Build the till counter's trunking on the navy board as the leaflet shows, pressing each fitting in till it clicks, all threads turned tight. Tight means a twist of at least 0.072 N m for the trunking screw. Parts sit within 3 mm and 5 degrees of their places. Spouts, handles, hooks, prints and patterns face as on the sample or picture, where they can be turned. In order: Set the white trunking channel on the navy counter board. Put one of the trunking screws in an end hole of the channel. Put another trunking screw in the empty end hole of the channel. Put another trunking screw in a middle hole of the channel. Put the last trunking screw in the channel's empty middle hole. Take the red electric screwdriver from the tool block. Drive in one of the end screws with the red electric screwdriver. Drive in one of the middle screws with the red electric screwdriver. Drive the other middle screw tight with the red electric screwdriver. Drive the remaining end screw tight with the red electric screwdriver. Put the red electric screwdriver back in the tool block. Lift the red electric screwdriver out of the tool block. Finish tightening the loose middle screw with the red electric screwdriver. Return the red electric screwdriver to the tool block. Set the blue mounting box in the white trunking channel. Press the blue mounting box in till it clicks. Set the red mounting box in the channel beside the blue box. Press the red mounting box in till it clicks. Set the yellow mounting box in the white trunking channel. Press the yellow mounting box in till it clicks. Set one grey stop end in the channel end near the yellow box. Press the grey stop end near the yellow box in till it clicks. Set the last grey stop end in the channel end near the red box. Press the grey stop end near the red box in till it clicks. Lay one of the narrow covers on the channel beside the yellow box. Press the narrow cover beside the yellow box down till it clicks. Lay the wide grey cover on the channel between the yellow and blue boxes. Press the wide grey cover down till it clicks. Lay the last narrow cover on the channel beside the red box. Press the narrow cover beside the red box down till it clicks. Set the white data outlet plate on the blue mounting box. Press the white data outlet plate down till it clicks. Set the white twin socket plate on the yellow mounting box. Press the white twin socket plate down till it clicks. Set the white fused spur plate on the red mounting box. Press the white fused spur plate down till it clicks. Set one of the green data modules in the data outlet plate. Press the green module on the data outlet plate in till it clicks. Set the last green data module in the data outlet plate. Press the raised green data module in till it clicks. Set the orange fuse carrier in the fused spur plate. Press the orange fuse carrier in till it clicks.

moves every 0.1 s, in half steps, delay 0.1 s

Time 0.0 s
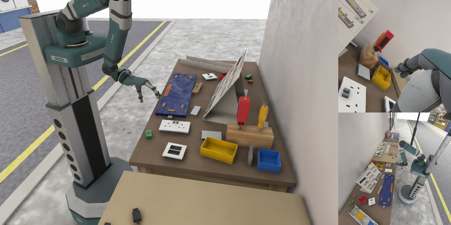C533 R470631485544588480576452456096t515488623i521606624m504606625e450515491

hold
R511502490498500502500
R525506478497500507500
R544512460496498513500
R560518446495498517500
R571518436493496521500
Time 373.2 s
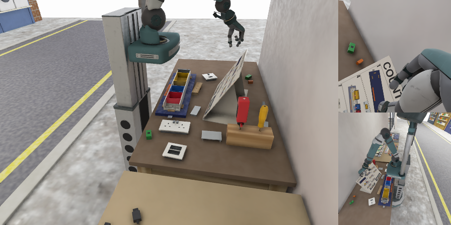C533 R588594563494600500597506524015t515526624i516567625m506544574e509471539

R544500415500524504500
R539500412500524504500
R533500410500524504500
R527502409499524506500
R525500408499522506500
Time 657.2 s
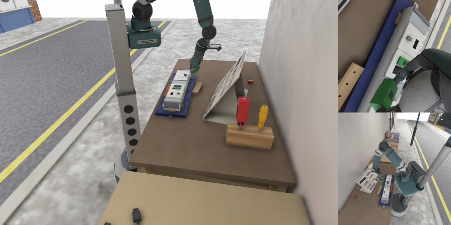C533 R532627564502574567434551445030t515515625i515576625m506544568e514491565

R466500498496530518500
R466500498495530520500
R464500497495530520500
R466500498495530520500
R466500498495528522500
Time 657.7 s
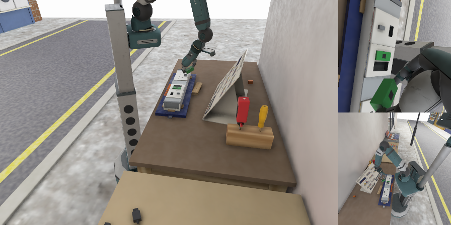C533 R522627563507578562414536465030t515515625i515576625m506544568e512492562

R466498498495528522500
R466498498493528521500
R466500498493530521500
R468500496493528523500
R468504496493528523500
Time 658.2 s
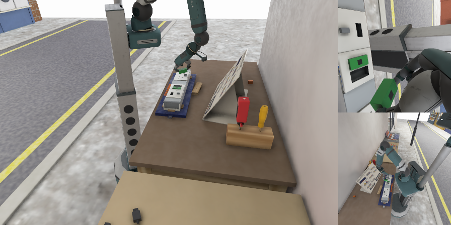C533 R513627562507583555402516489030t515515625i515576625m506544568e511493558

R470526496493526521500
R472550498495522520500
R484568498496514512500
R494572499
R500562502
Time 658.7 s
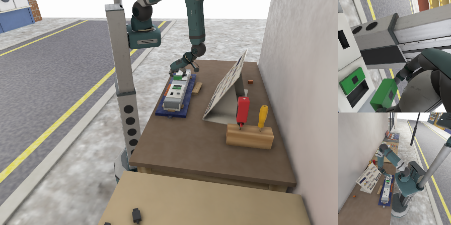C533 R506638561504586551400500508030t515515625i515576625m506544568e515503550

R500544502500500500500
R500522500
R500508500
hold
hold
